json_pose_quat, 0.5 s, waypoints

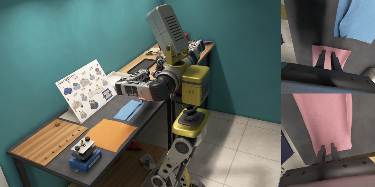R 329 -389 15, 0 0 -100, 100 -2 0, 18. L 335 -189 16, 0 -17 -98, 100 -3 0, 19. Base. Camera -476 1312 970, 44 -76 -47, -88 -47 -7
{"right": {"position": [0.329, -0.389, 0.015], "rotation": [0.001, 0.716, 0.699, 0.001], "gripper": 0.018}, "left": {"position": [0.335, -0.189, 0.016], "rotation": [0.062, 0.713, 0.695, -0.062], "gripper": 0.019}, "base": [0.000, 0.000, 0.000]}

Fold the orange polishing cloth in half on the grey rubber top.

{"right": {"position": [0.327, -0.377, 0.056], "rotation": [-0.001, 0.716, 0.698, 0.002], "gripper": 0.021}, "left": {"position": [0.333, -0.178, 0.057], "rotation": [0.059, 0.713, 0.696, -0.060]}, "base": [0.000, 0.000, -0.001]}
